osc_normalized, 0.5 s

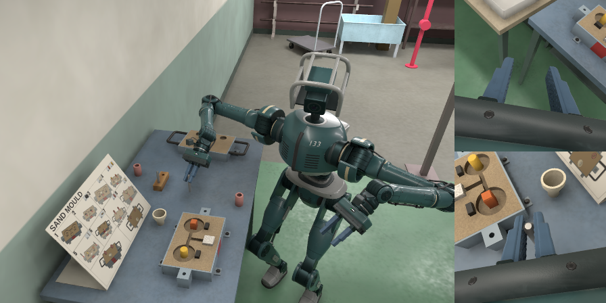R 484 -300 154, 78 19 -60, 24 -97 0, 11. L 464 314 236, 76 -32 -57, -39 -92 0, 42. Base. Camera 1255 572 1067, -63 -54 -56, -65 76 1

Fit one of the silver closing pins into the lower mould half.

[0.091, 0.506, -0.069, 0.007, -0.001, 0.309, 1.00, 0.000, 0.000, 0.000, 0.000, 0.000, 0.000, 0.23, 0.000, 0.000, 0.000]
